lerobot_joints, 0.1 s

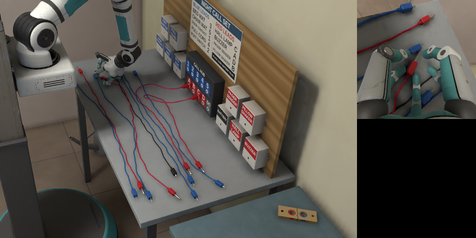R joints -24 60 109 -106 -47 123, 379 335 31, -35 61 -71, 94 28 -21, 48, tips 0 -33 146, 31 -10 147, 19 26 146, -19 26 146, -31 -10 146. Torso joints 791. Base. Camera -97 -1507 1201, 34 72 -60, 92 -40 5
{"j1.pos": -23.9, "j2.pos": 60.2, "j3.pos": 108.6, "j4.pos": -106.1, "j5.pos": -46.8, "j6.pos": 122.9, "grip.pos": 31, "thumb_x.pos": 0.0, "thumb_y.pos": -32.6, "thumb_z.pos": 146.3, "index_x.pos": 30.8, "index_y.pos": -10.0, "index_z.pos": 146.7, "middle_x.pos": 18.8, "middle_y.pos": 25.9, "middle_z.pos": 146.4, "ring_x.pos": -18.7, "ring_y.pos": 26.0, "ring_z.pos": 146.4, "little_x.pos": -30.5, "little_y.pos": -10.4, "little_z.pos": 146.2, "t1.pos": 791.0, "forward.pos": 0.0, "left.pos": 0.0, "turn_left.pos": 0.0}

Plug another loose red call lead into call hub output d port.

{"j1.pos": -23.9, "j2.pos": 60.5, "j3.pos": 108.4, "j4.pos": -106.3, "j5.pos": -46.4, "j6.pos": 122.9, "grip.pos": 21, "thumb_x.pos": 0.0, "thumb_y.pos": -23.4, "thumb_z.pos": 146.3, "index_x.pos": 21.7, "index_y.pos": -7.0, "index_z.pos": 146.8, "middle_x.pos": 13.2, "middle_y.pos": 17.7, "middle_z.pos": 146.4, "ring_x.pos": -13.2, "ring_y.pos": 18.0, "ring_z.pos": 146.5, "little_x.pos": -22.1, "little_y.pos": -7.2, "little_z.pos": 146.3, "t1.pos": 790.9, "forward.pos": 0.2, "left.pos": 0.0, "turn_left.pos": 0.0}
